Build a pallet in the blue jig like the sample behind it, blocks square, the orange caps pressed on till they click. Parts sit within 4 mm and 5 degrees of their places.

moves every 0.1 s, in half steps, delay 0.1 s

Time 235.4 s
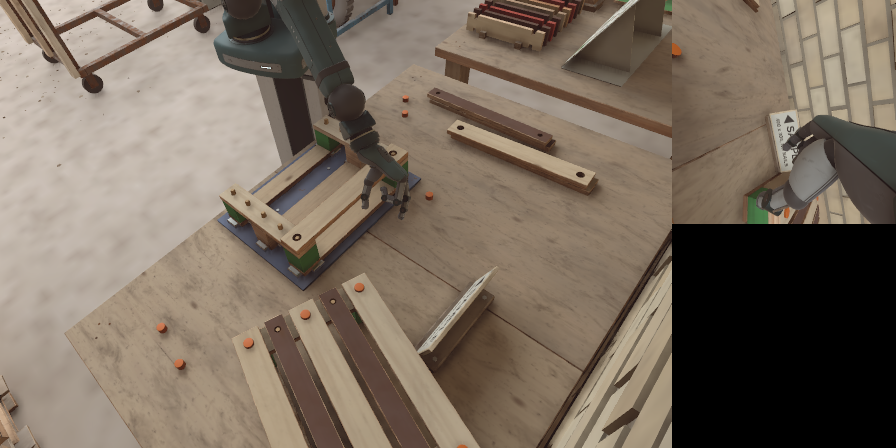C550 R505682407478585452591500458046t515505625i515588626m507543574e452587505

B560502538
B553502533
B545502528
R500498502 B537501524
B527501516
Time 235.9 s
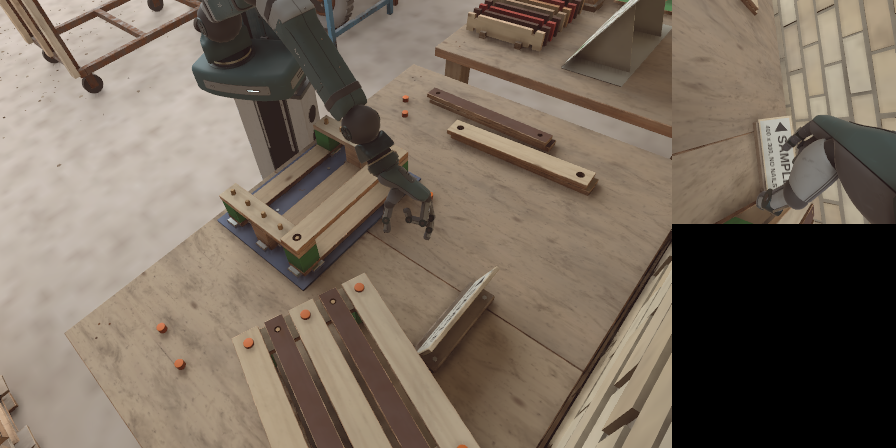C550 R516682392485585450596500471046t515505625i515588626m507543574e450587482

R498498500 B518501510
B508501505
B504501506
B506501514
B513501526
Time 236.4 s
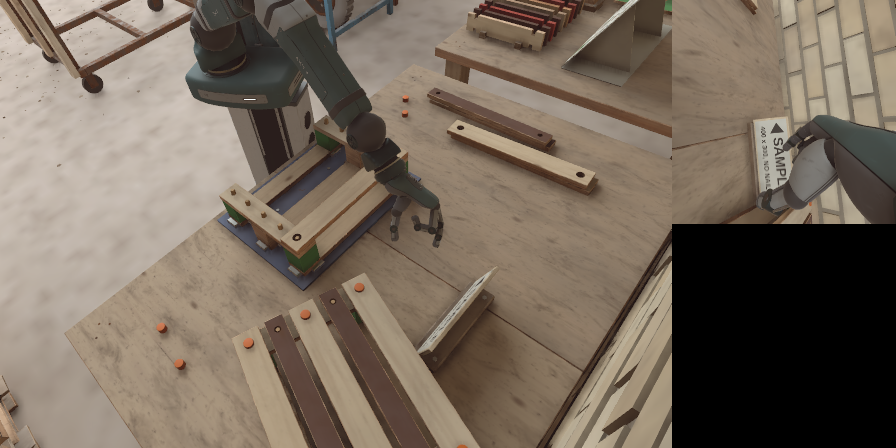C550 R519682388486585449597500474046t515505625i515588626m507543574e450587476

R500502498 B519501536
B524501544
R502500502 B529502553
B533502561
B536503567
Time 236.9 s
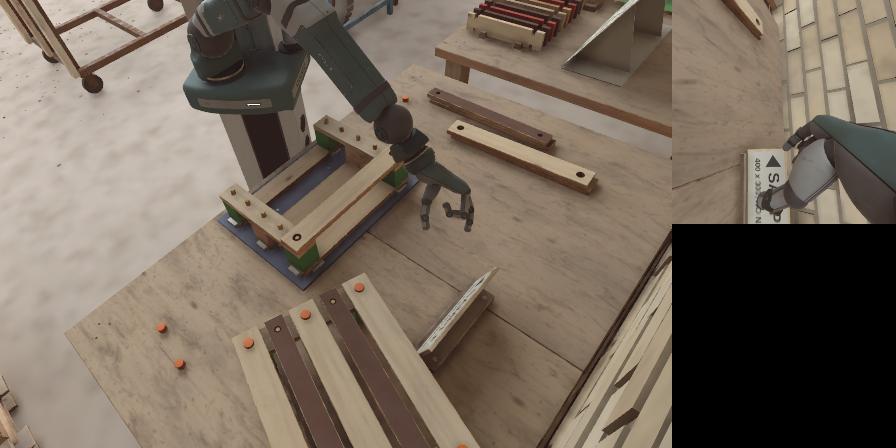C550 R539681396494585448599500488046t515505625i515588626m507543574e458587473

B539503573
R502500502 B542503578
B543503580
B543504583
B543504583
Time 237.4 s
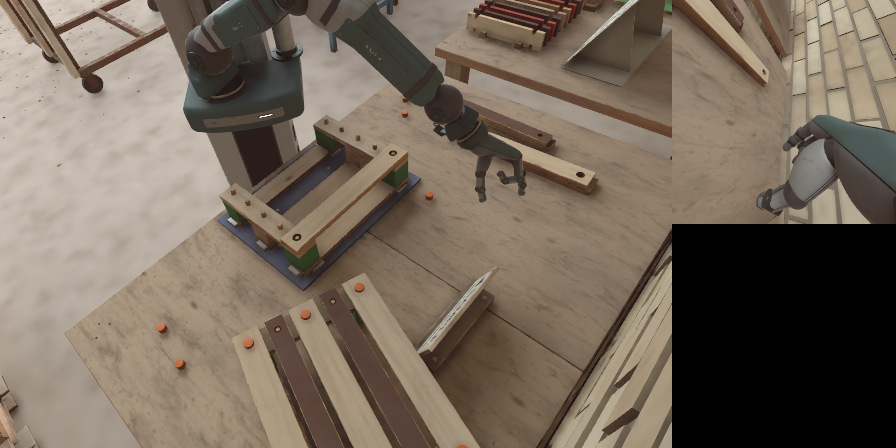C550 R571682416508585448599500515046t515505625i515588626m507543574e472587468

B542504580
B540503574
B537503570
B534503564
R500498502 B530502558
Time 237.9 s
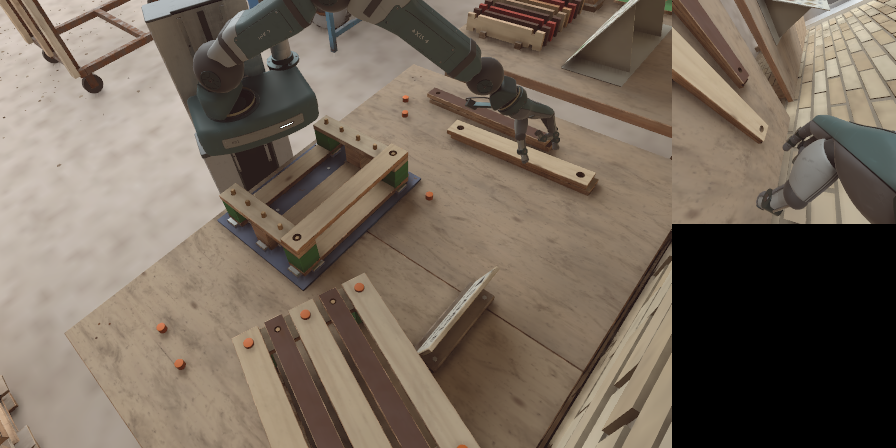C550 R598682447522585453590500543046t515505625i515588626m507543574e488587469

B526502547
R498500498 B520502536
R498498500 B515501527
B509501517
R498498498
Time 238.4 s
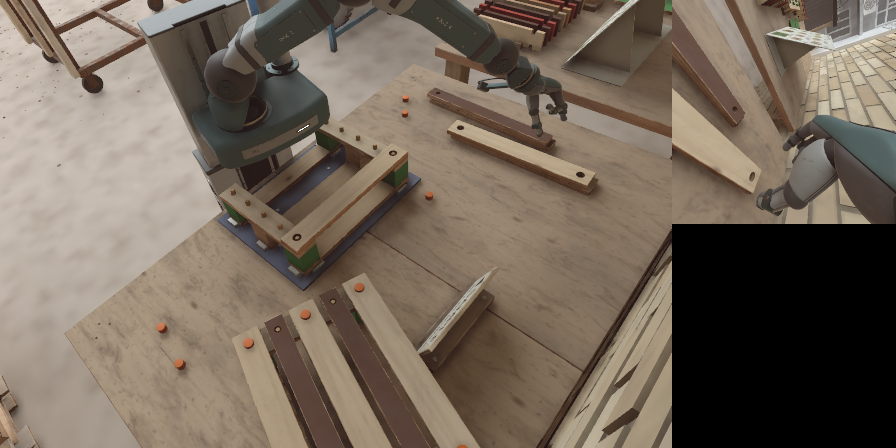C550 R609682467530585457582500557046t515505625i515588626m507543574e498587471

R498500498
hold
hold
hold
hold
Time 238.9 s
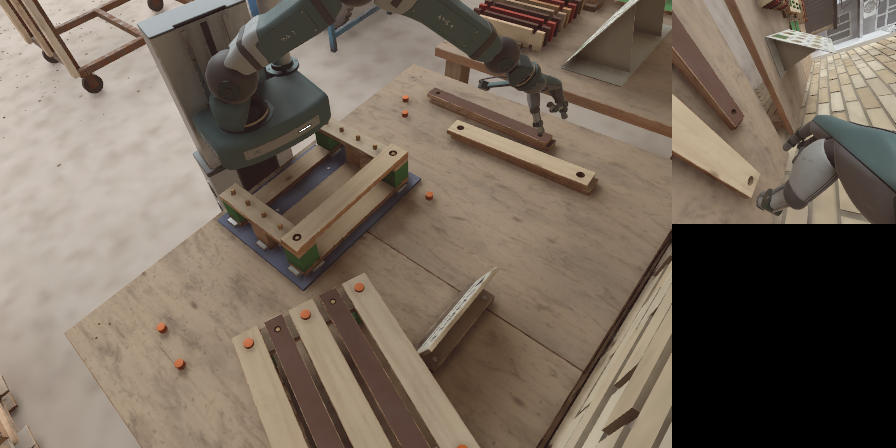C550 R610682468530585457582500558046t515505625i515588626m507543574e498587471

hold
hold
hold
hold
R492514508 B500500500
R482534516500498500500
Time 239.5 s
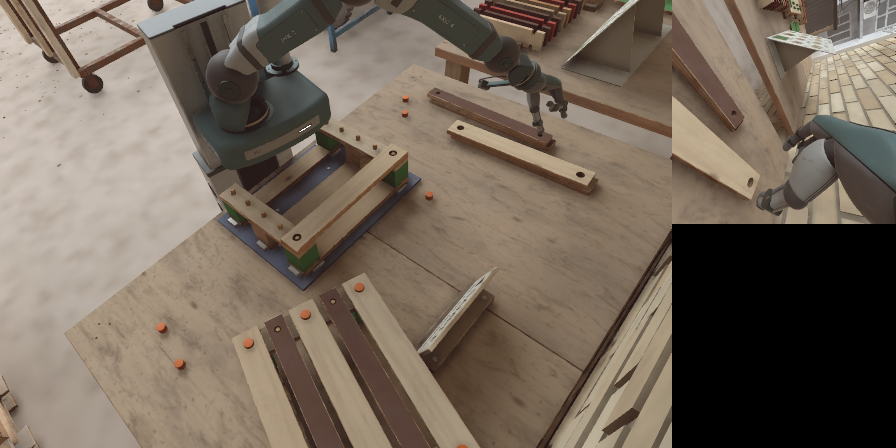C550 R610682469531585457581500558046t515505625i515588626m507543574e498587471

R469556528500496500500
R462570534500494500500
R458576540500494500500
R461572536500494500500
R469556530500494500500
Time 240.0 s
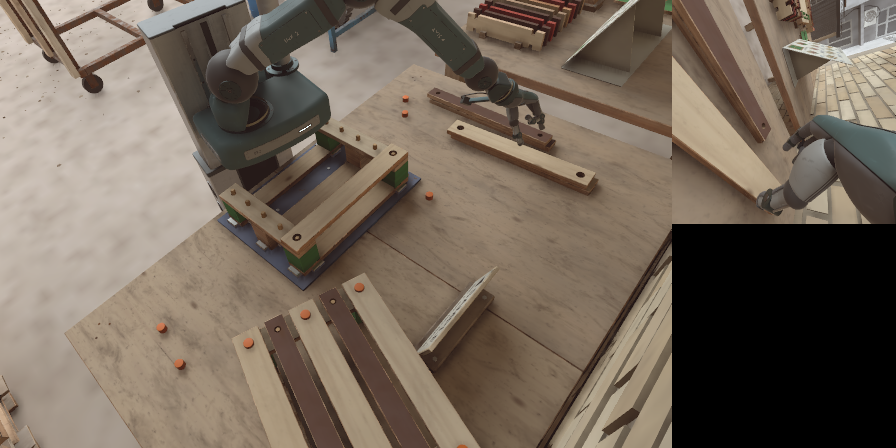C550 R601698477532585459579500562046t515505625i515588626m507543574e500589474

R479538522
R489518512
hold
hold
R500500500
R500502500
